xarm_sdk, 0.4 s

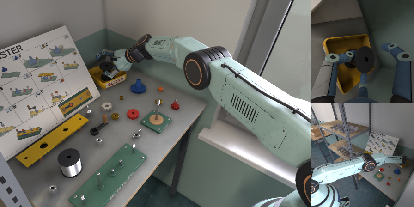R 844 -24 56, 68 37 -63, 69 -61 39, 57, tips 0 -22 146, 52 30 147, -21 19 152. Base. Camera 24 407 660, 56 -51 -66, -62 -78 7
arm.set_servo_cartesian([843.7, -24.4, 56.4, 148.5, -42.0, 70.7])
arm.set_gripper_position(342)
arm.move_thumb(0.0, -22.2, 145.7)
arm.move_index(51.6, 29.7, 146.6)
arm.move_middle(-21.0, 18.7, 151.9)
base.move(0.0, 0.0, 0.0)

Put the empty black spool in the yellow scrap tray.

arm.set_servo_cartesian([843.8, -24.4, 57.3, 148.4, -42.0, 70.7])
arm.set_gripper_position(425)
arm.move_thumb(0.0, -33.6, 145.8)
arm.move_index(58.3, 33.3, 146.7)
arm.move_middle(-29.2, 22.3, 150.2)
